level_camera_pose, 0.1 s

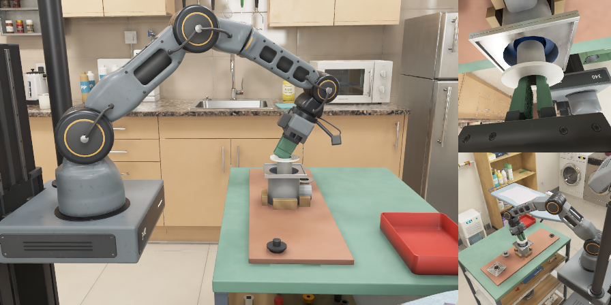R 132 254 994, -48 88 2, -5 -1 -100, 9. Base. Camera 399, 0 25 97, 100 1 0
R533564498452588502495499400009 B500500500

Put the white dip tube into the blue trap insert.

R533565498452588502495499400013
